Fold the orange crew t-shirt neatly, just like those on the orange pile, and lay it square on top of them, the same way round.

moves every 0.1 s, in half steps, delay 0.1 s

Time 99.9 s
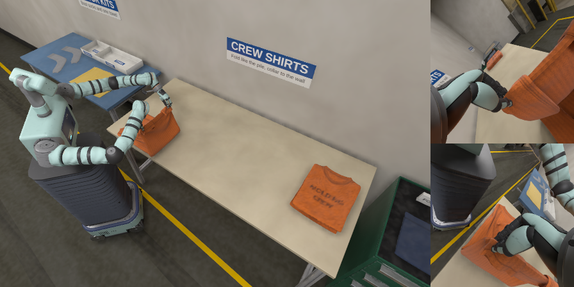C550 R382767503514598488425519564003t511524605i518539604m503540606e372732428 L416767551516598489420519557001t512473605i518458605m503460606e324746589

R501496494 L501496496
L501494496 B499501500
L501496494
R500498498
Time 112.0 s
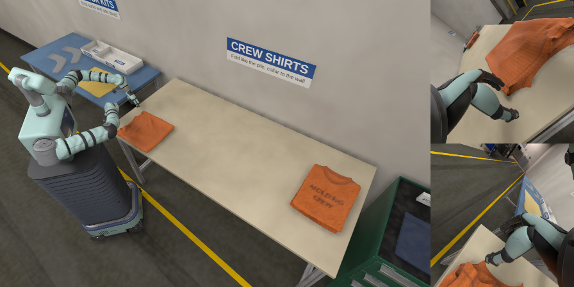C550 R306809560500600500427501569057t513504605i518575606m504574606e346746479 L338809606500600500419500559055t513494604i518426605m504426605e251747614

R514490486500516500500t500508500i500495500m500497499 L509494491t500487500i500508500m500504500
R515490484500516500500t500501500i500498500m500499500 L507494491t500498500i500502500m500501500
R513490484500516502500t500506500i500496500m500497500 L510492489t500503500
R515490484500518500500t500498500i500499500m500500501 L512492488
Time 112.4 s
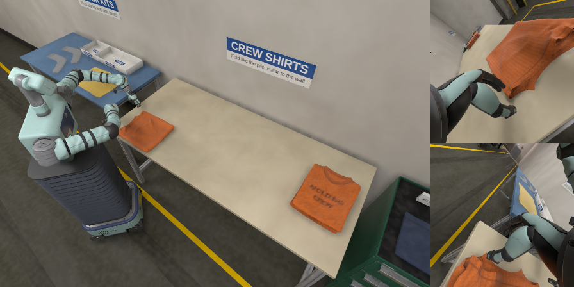C550 R310808557500600501436500577049t513510605i518571606m504571605e351742475 L340809604500600500419500559043t513486605i518432605m504430605e252747614

R517490484500518500500 L514492488
R517492482500518500500m500501500e515494484 L514492488
R517490482500520500500e515496482 L514492486
R517490482500520500500 L514492486
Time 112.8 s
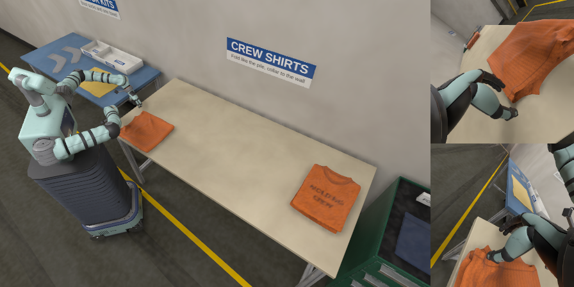C550 R314806554500600500448500585049t513509605i518570606m504571606e355738472 L343808602500600500419500559050t513492604i518430605m504429605e255748614

R517492482500520500500 L516490486
R519492483500522500500 L517490484
R519492483498522500500 L519492485
R519492483498524500500 L521492485
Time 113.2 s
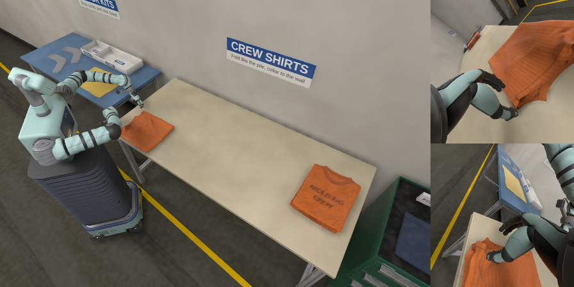C550 R318805551500600501463499593050t513508605i518570606m504571605e358735468 L347806599500600500419500559050t513492604i518430605m504429605e258749614

R519492483500524500500 L521490483
R519492481500524500500 L519492483
R519494481500524500500 L521492483
R521494481500524500500 L521492481
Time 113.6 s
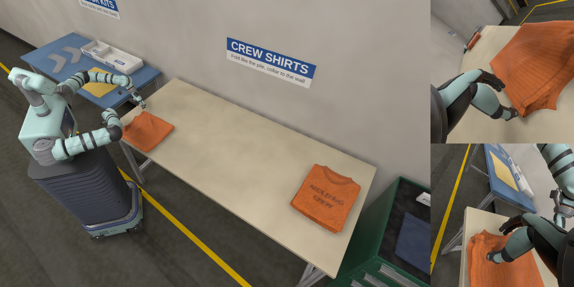C550 R323804547500600500481500598050t513508605i518570606m504571605e361735463 L352805596500600500419500559050t513492604i518430605m504429605e263750614

R521494481500524498500 L523490481
R519496483500526498500 L523492481
R519496483500526500500 L523492481
R521496481500526500500 L523492481
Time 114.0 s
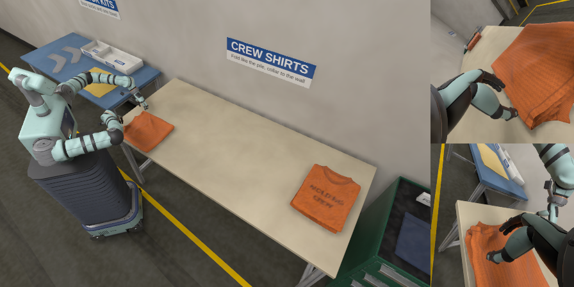C550 R328803544500600500500500600050t513508605i518570606m504571605e363736459 L358804592500600500419500559050t513492604i518430605m504429605e268752613

R521496481500528500500 L525494480
R521496481500528500500 L525494480
R519496481500526500500 L525492480
R521494481500528498500 L525492480
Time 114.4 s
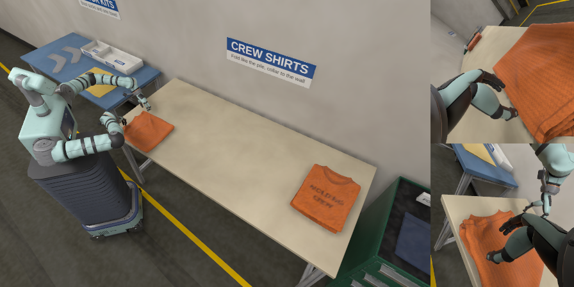C550 R333803540500600500521500598050t513508605i518570606m504571605e364738455 L363804588500600500419500559050t513492604i518430605m504429605e274754612

R521494481500528498500 L526496478
R519496483500528500500 L526496478
R519498483498530500500 L526496478
R521496481498530500500 L528496478
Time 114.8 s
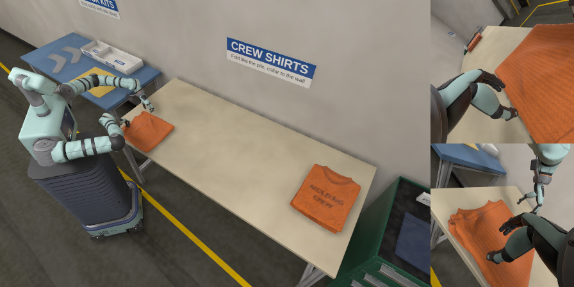C550 R338802536500600500542500591050t513508605i518570606m504571605e365739453 L370803584500600500419500559050t513492604i518430605m504429605e280756610

R523496481500528500500e503494496 L528496478
R523496481500528500500 L528496478
R521496481500530498500 L528496476
R521496483500530498500 L526496476
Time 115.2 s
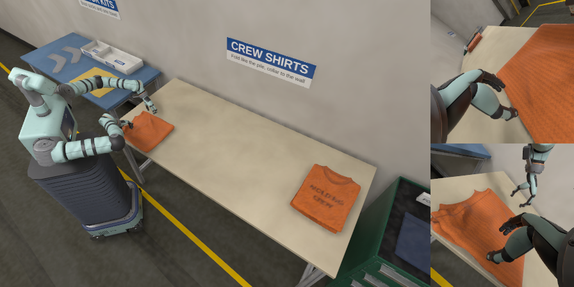C550 R343802532499600500561500579050t513508605i518570606m504571605e366738451 L376803580500600500419500559050t513492604i518430605m504429605e287758608

R521496483500528500500 L526498478
R521496481500528500500 L528498476
R521498481500528500500 L528498476
R523498481500530500500 L528498476
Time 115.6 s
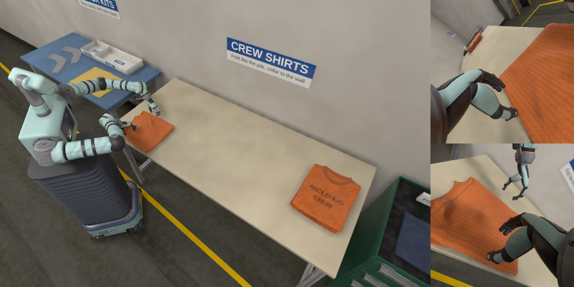C550 R348802529500600500578500563050t513508605i518570606m504571605e366738451 L383804575500600500419500559050t513492604i518430605m504429605e294760605

R523498481498530498500 L526498476
R523498481498528498500 L526500478
R523498483500528500500 L526500478
R525498482500530500500 L526500478
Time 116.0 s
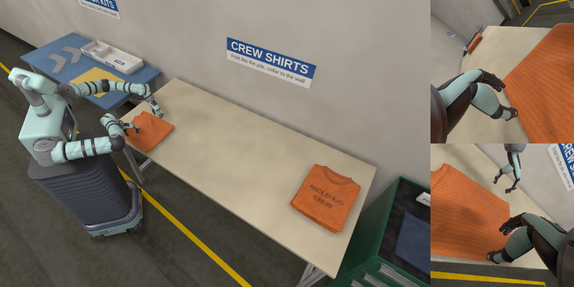C550 R354802525500600500590500544050t513508605i518570606m504571605e366738451 L389804570500600500419500559050t513492604i518430605m504429605e300761601

R525500482500530500500 L526498478
R525500482500530500500 L524500477
R525502482500530498500 L523500479
R525502482500528498500 L521500481
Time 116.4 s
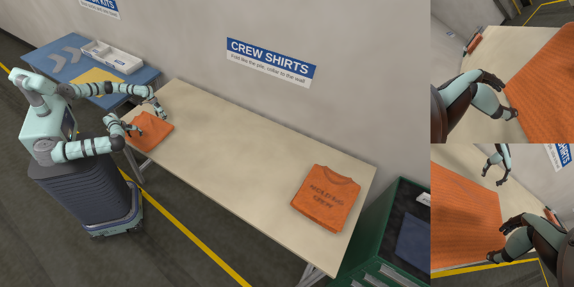C550 R359803521499600500598501522050t513508605i518570606m504571605e366737451 L395805565500600500419500559050t513492604i518430605m504429605e306761597

R523502483498528500500 L521500481
R523504483498528500500 L521502481
R523504483500526500500 L519502481
R523504483500526500500 L519500483
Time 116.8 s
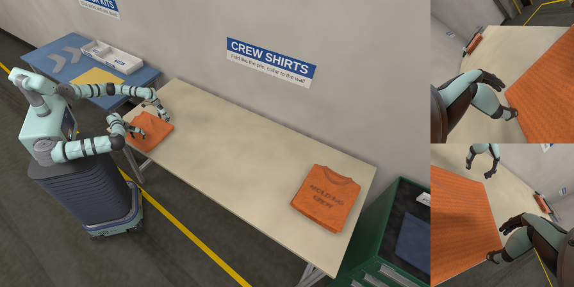C550 R365804518500600500600500500050t513508605i518570606m504571605e366737451 L400806561500600500419500559050t513492604i518430605m504429605e312762592

R523504483500526498500 L517500482
R521504485500524498500 L517500484
R519504485500522500500e499486508 L516500486
R519504485500520500500e499484508 L514500486
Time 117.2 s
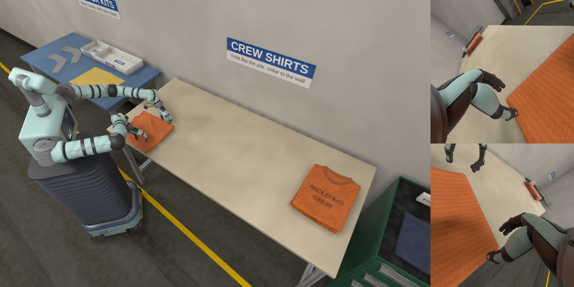C550 R371806515500600500598500480050t513508605i518570606m504571605e366736452 L405807558500600500419500559050t513492604i518430605m504429605e316762588

R518504487500520500500 L512500486
R514506488500518500500 L512502488
R508508489500516500500e494462523 L512504488
R512504488500516500500e485420546 L510504489
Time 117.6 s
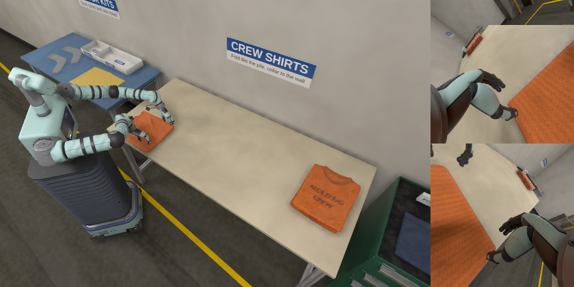C550 R375808512500600500594500465050t513508605i518570606m504571605e366734453 L408808556500600500419500559050t513492604i518430605m504429605e319762585

R518502487500516500500e484438536 L507506491
R516502488500514500500e489472521 L507506491
R512506490500512500500e489484519 L507508491
R510508489500510500500e489488519 L505508491
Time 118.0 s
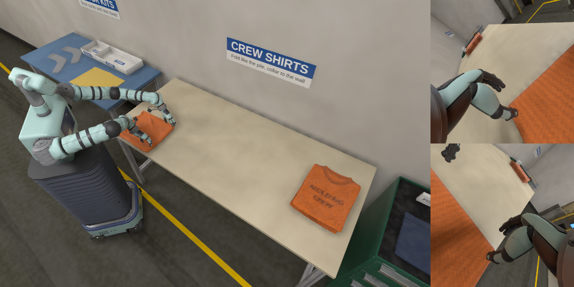C550 R378810510500600500589500454050t513508605i518570606m504571605e363722461 L411810554500600500419500559050t513492604i518430605m504429605e321762581

R510508489500510500500e492496515 L505506491
R507510491500510500500e494502511 L505506493
R507508491500508500500e494502511 L503504494
R505506493500506500500 L503502494
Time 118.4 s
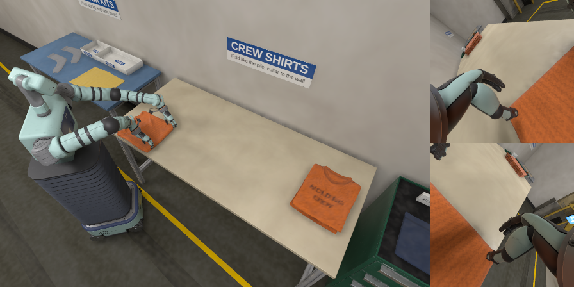C550 R381812508500600500585500447050t513508605i518570606m504571605e361720464 L413813553500600500419500559050t513492604i518430605m504429605e323763579

R503502494500504498500
hold
hold
hold
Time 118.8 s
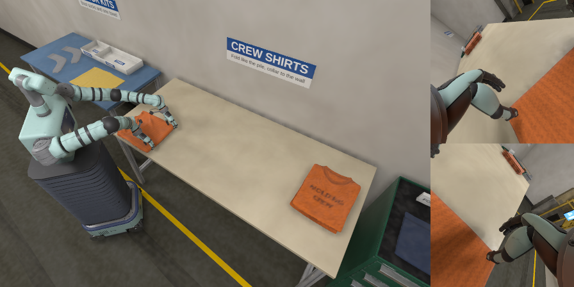C550 R382814507500600500583500445050t513508605i518570606m504571605e360720465 L413814552500600500419500559050t513492604i518430605m504429605e324763578

R496500499502500502500m500499500 L498500498502500502500t500499500m500501500
R496502499501500504500t500508500i500495500m500497500 L498502500t500491500i500505500m500503500
R496506499503500505500t500502500i500498500m500498500 L496504497503500505500t500498500i500502500m500502500
R496508499505500505500t500505500i500497500m500498500 L494506497505500507500t500493500i500505500m500503500
R496510499505500507500t501516497i500489498m500493499 L496510499505500507500t501483497i500512498m500507499
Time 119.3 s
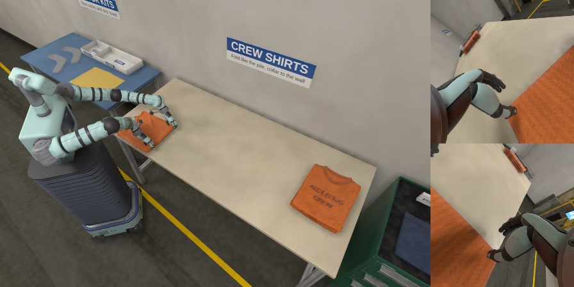C550 R381815508498600501583503445044t513512605i518567606m504569605e361721464 L413815552498600501419498559043t513487605i518433605m504431605e325762577

R494514501505500507500t500503500i500497500m500499500 L496512499505500507500t500501500i500501500m500502500
R494516499505500507500t500496500i500502500m500499500 L496514499505500505500t500505500i500497500
R496516499505500507500 L496516499505500505500
R496518499503500505500 L494518499505500505500
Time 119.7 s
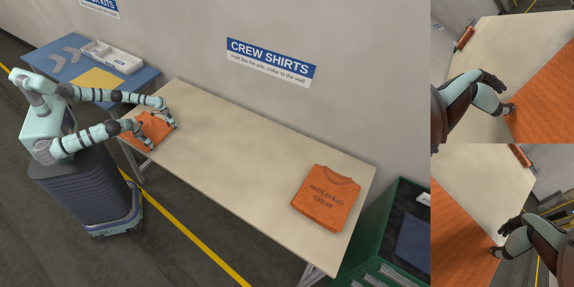C550 R380818508492600505583509445035t513517604i518563605m504566605e362724463 L413818553493600505419491559036t513484604i518436605m504435605e326762574

R498518500504500503500 L494518497503498505500
R498518498502500502500 L496516497
R496516497502500502500 L498512500502500502500
R496510499 L496510499
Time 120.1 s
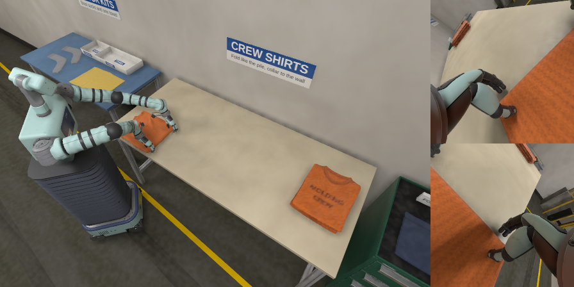C550 R380823508489599507583513445042t513512604i518566605m504566605e362728462 L412823553490599507419487558041t513487604i518434605m504434605e328763571

R498506498 L496506497502500500500
R498504498 L496502499
L496502499
hold
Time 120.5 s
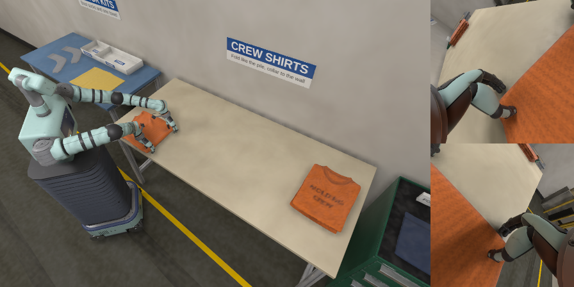C550 R380825508489599508583514445042t513512604i518566605m504566605e362730462 L412825553489599508420486558041t513488604i518434605m504434605e328762569

hold
R496502501t500505500i500495500m500495500 L494502501t500495500i500505500m500505500
R493500503 L491500503
R491500503t500505500m500495500 L491500505t500495500m500505500
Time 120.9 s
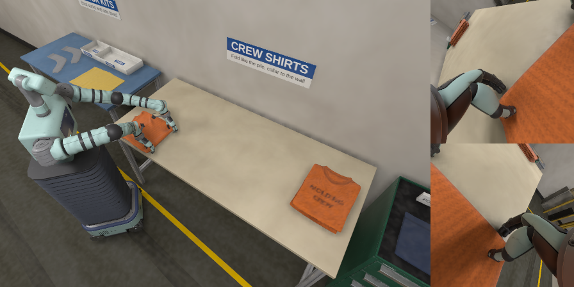C550 R379825509489599508583514445038t513514604i518565605m504564605e362730462 L412825553489599508420486558038t512486604i517435605m504436605e328763569

R493500503t500504500i500495500m500495500 L491500505t500496500i500504500m500505500
R493500503t500504500i500495500m500495500 L491500503t500496500i500504500m500505500
R493500503t500503500i500495500m500495500 L491500503i500504500m500505500
R494500501t500503500i500495500m500495500 L491500503t500497500i500504500m500505500
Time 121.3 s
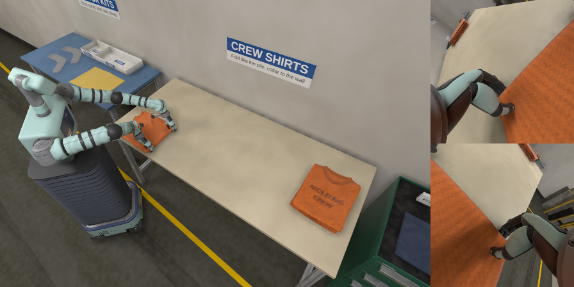C550 R378825510489599508583514445026t512519604i518558605m504558605e362730463 L410825554489599508420486558026t512481604i517441605m504442605e327763571

R494500501t500503500i500495500m500495500 L491500503i500504500m500505500
R493500503i500495500m500495500 L491500503t500498501i500504500m500505500
R491500503t500503501i500494500m500494500 L491500503t500498501i500504500m500505500
R491500503t500504501i500494500m500494500 L491500503t500497501i500505500m500505500
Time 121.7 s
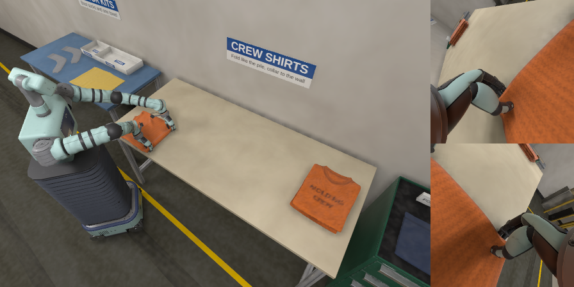C550 R377825510489599508583514445021t512521604i518554606m504554606e361730464 L409825555489599508420486558019t513478604i517445605m504447606e326764573

R491500503t500505500i500493499m500493499 L491500505t500496500i500505500m500506500
R491500503t500507500i500492500m500492499 L491500505t500494500i500506500m500506500
R491502503t500503499i500493499m500492498 L491500505t500494500i500506500m500507499
Ri500492499m500493499 Lt500498500i500507500m500508499
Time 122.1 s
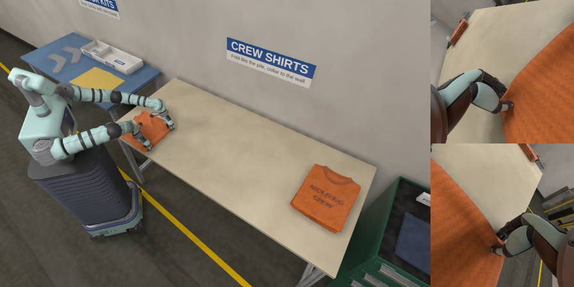C550 R376825511489599508583514445013t513523605i518549607m504549606e361730464 L408824556489599508420486558013t513476605i518449606m504451607e325764575

Ri500491498m500493499 Li500508499m500508498
Rm500494499 Lt500498499i500509498m500508498
Ri499493498m500493499 Li500509498m500508498
Rt500510498i499493498m500496498 Lm500506499
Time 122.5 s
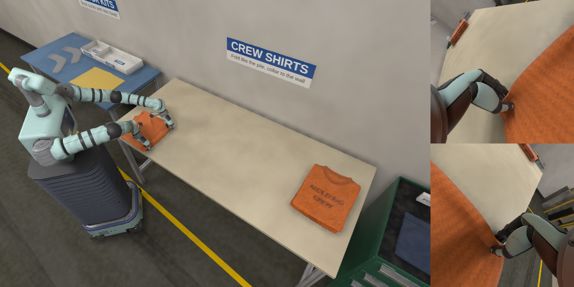C550 R376825511489599508583514445010t513520605i519543606m503543606e361730465 L408824556489599508420486558010t512479606i518455606m503457606e324764575

Rt502523494i498487494m501493496 Li500507498
Rt503533487i497480489m501490493 Lt501482496i499509497m501506497
R498500500t504534486i497479489m501490494 Lt503471490i498515493m501510494
Rm500490494 Lt504463484i497520489m501513492
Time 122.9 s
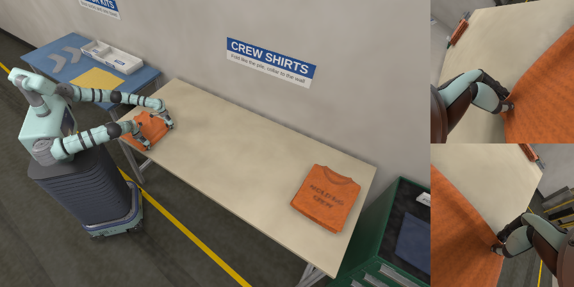C550 R376824511489599508583514445005t513524605i518540605m504541605e361730465 L408824556489599508420486558005t512477605i518459605m504460607e324764575

Rm501490494
Rt504534485i497480488m502489494 Li498520489
hold
Rm501488494 Lt504465484
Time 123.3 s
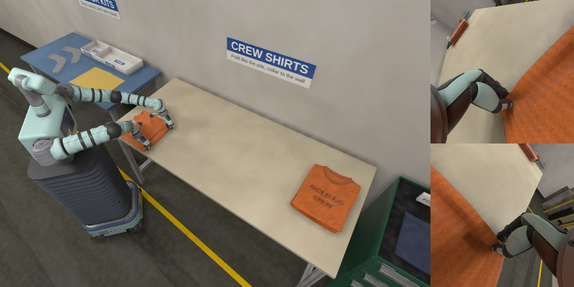C550 R376824511489599508582514445004t513524605i518540605m503541605e361730465 L408824556489599508420486558003t512475605i518459605m504460606e324764575

R498494498498504500500i497479488 L498494500
R498486498498508498500 L498484500498500498500i497521489m501513492
R498474500497506495500 L498472502497500495500
R498462500495502493500t504534485 L498460502495500493500
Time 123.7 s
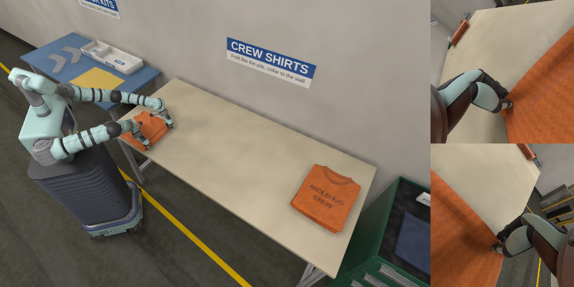C550 R376822511490599507581513442003t513524605i518540605m503540606e360728465 L408822556490599507419487558003t512475605i518460605m503460606e324764576

R498452498495500493500m501488493e492460511 L496450499495500493500t505464483
R500446498495500493500e488450514 L496446499495500493500
R500444500497500495500e488452512 L498444500495500493500
R500442500497500495500e489454508 L500442500497500493500
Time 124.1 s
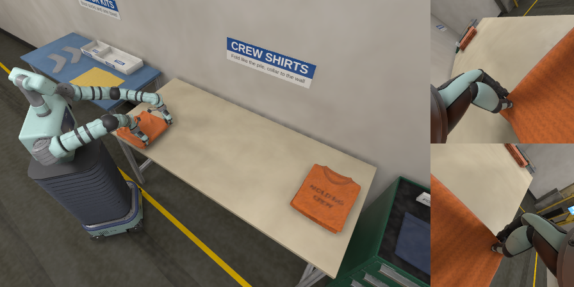C550 R376812512495600504581506442003t513524605i518540605m504540606e359719468 L408812557495600504419494558002t512475605i518460605m503460606e321762582

R502444498495498495500 L502442500497500495500
R505446497497498495500 L502446498497500495500
R503452496497498495500 L500452498497498495500
R503458496 L500458498
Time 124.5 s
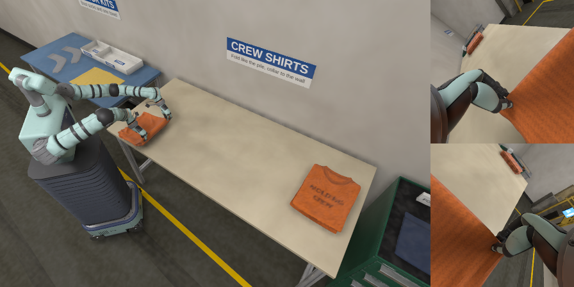C550 R377800512499600501582502443003t513525605i518540605m504540606e357709468 L409801557499600501418498558002t512475605i518460605m503460606e320759586

R502468498 L500466500498498498500
R500478498498500500500 L498476498
R500486498 L498486498
hold
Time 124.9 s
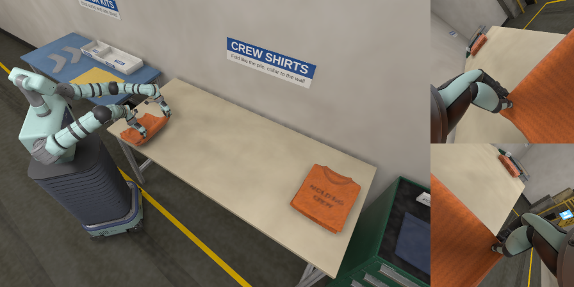C550 R378795512499600499582500443003t513525605i518540605m504540606e356704468 L409795557500600500418500557002t512475605i518460605m503460606e320756587

hold
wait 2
R498492498 L498490498
R498484498 L498484498
R498480498 L498480498
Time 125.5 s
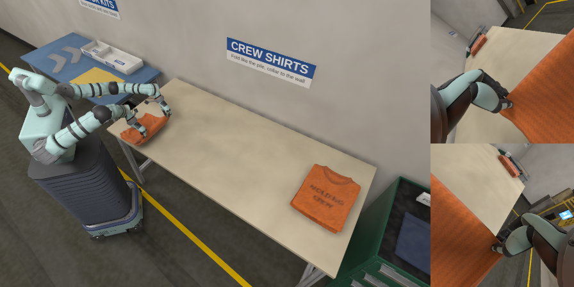C550 R378794512499600499582500443003t513525605i518540605m504540606e355703468 L409794557500600500418500557002t512475605i518460605m503460606e320756588

R500476498 L500476500
R500472500 L500470500
R500468500 L500466500
R500464498 L500464500
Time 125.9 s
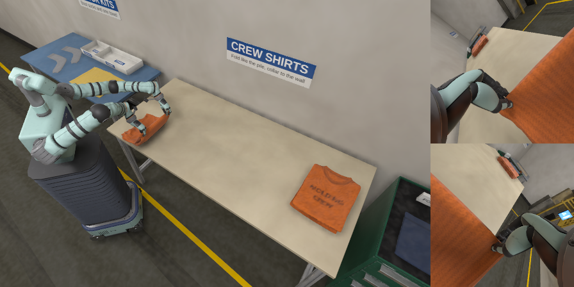C550 R378789512499600499582500443003t513525605i518540605m504540606e355700467 L410789558500600500418500557002t512475605i518460605m503460606e321753588

R500460498 L500460500
R500458498 L500456498
R502456498500498498500 L500454498
R503452496 L500452498500498500500
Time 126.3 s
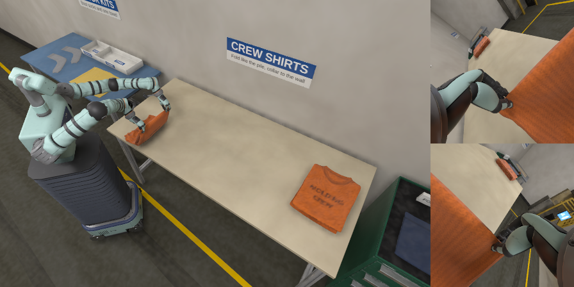C550 R379781512499600499582500443003t513525605i518540605m504540606e354695465 L410781558500600500418500557002t512475605i518460605m503460606e322749589

R503450496 L500450498
R503448496 L500446498
R505446497500498500500 L500446498
R505446497 L500444498500498500500
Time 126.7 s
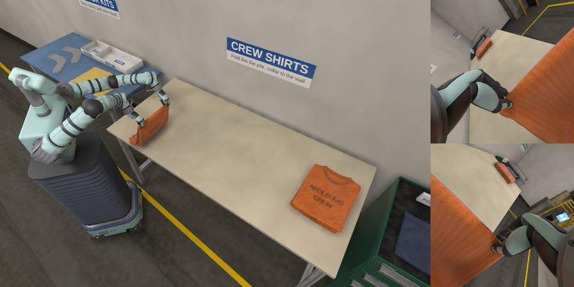C550 R380771512500600500583500444003t513525605i518540605m504540606e352688462 L411771558500600500417500556002t512475605i518460605m503460606e323744589

R505444495500498500500 L503442496
R505442493 L503442496500498500500
R505442493500498500500 L501442496500496500500
R505442493500496500500 L501442494
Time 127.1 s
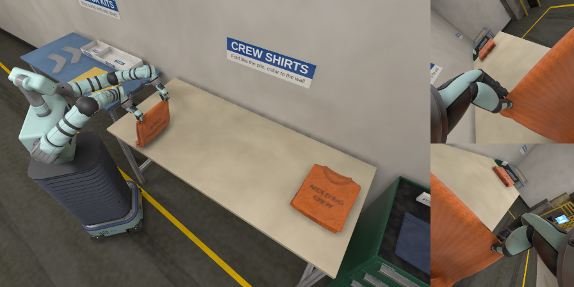C550 R381759512500600500584500445003t513525605i518540605m504540606e350682458 L411759558500600500417500555002t512475605i518460605m503460606e326737589

R507442491e501488480 L501442494502496498500
R510442487500496500500e502488476 L501440494502494500500
R515442484500492500500 L501438494500492500500
R524438477500484500500 L497438491500486498500
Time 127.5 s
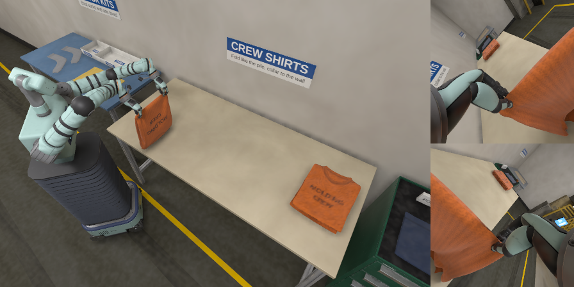C550 R383746510500600500585500448003t513525605i518540605m504540606e349678453 L412746558500600500415500552002t512475605i518460605m503460606e328729587

R531438472500478500500 L494438489500478500500
R537444467500474500500 L490444488500472500500
R542452466500470500500 L488452486500470498500
R539466468500472498500 L488464486500472500500
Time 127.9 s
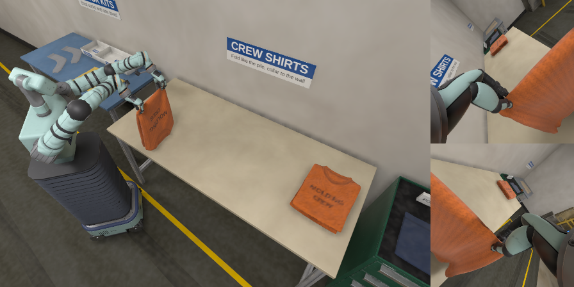C550 R390734505500600499592500462003t513525605i518540605m504540606e350675442 L411734556500600500408500538002t511475605i518460605m503460607e328721587

R537476471500474498500 L490474486500474500500
R532482477500476500500i497479488 L490482486500476500500
R530486478500478500500 L488484486500478500500
R527486480502478500500 L486484486500480500500
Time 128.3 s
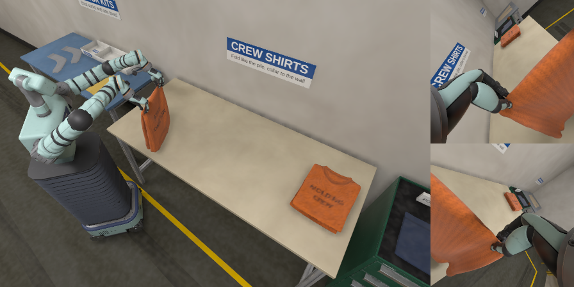C550 R399728499500600499598500481003t514525605i518540605m504540606e355678431 L409728553500600500402500518002t510475605i518461605m503459607e327716587

R527488482502480500500 L486486486500480500500
R525490482500482500500 L486488486500480500500t507464484i497520489
R523490483500482498500 L488490486500482500500
R522490487500482498500 L488490486500482500500
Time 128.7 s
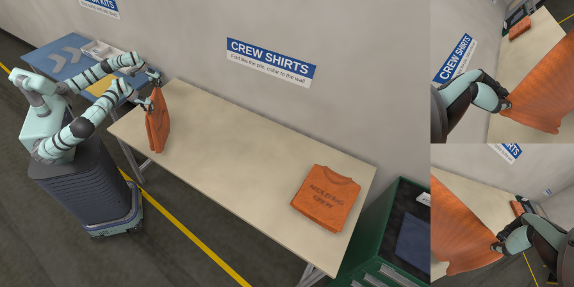C550 R406726495500600499600500497003t515525605i518540605m504539606e358682424 L407726550500600500400500502002t509475605i518461605m503459607e326713587

R520492487500482500500 L488492486500484500500
R518494489500484500500 L490492486500486500500
R516496490500486500500 L490494486500486500500
R514494490502488500500 L490494488500488500500
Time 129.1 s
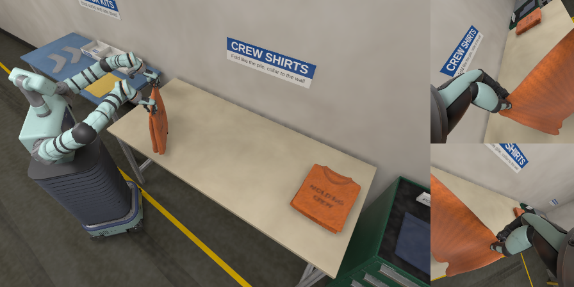C550 R411725493500600499599500511002t515525605i518540605m504539605e360685420 L405725547500600500401500490002t509475605i517461604m503459607e326710586

R511496492502490500500 L490494488500490500500i497519489
R509496493500490498500 L489496490500490500500
R507496495500492498500 L491496491500492500500
R505496495500494500500 L493496493500494500500t508463483
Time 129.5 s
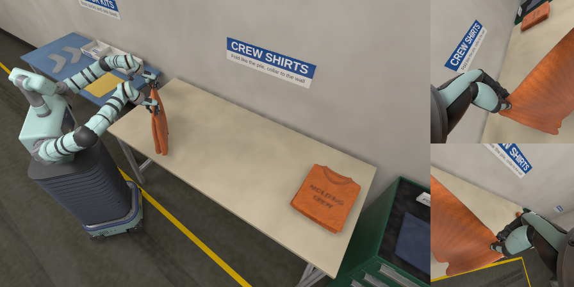C550 R414725491500600500598500519002t516525605i518540605m504539605e361688418 L403725545500600500402500481002t508475605i518462604m502459607e326708585

R503496496500494500500 L495496495500494500500
R500496498
L496496497
hold
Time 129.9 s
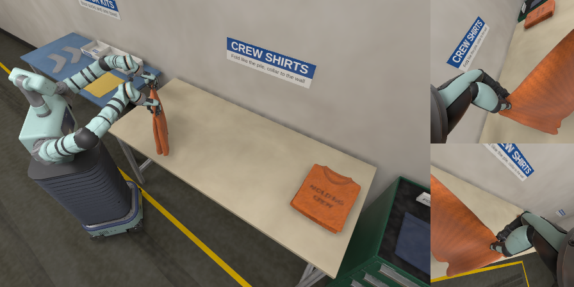C550 R415725490500600500597500523002t516525605i518540605m504539605e361689417 L403724544500600500403500477002t508475605i518462604m502459607e327707585

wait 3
R496496499 L496498499
hold
L496496501
hold
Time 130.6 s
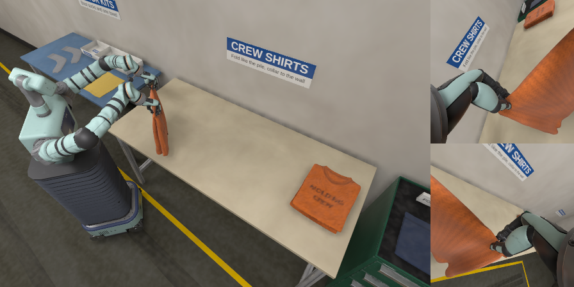C550 R415725490500600500597500523002t516525605i518540605m504539605e361689417 L403725544500600500403500477002t508475605i518462604m502459607e327707585

hold
hold
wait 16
B501497501
B503494502
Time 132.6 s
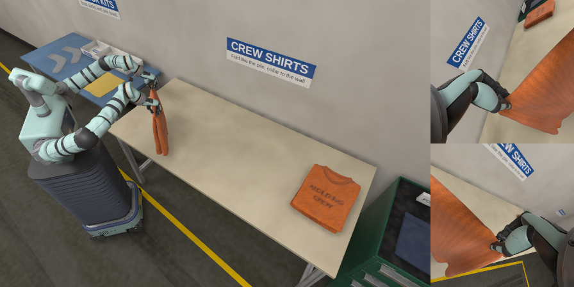C550 R415724491500600500597500523002t516525605i518540605m504539605e361689417 L403724544500600500403500477002t508475605i518462604m502459607e326707585

B504491503
B505488503
B507485504
B508482506
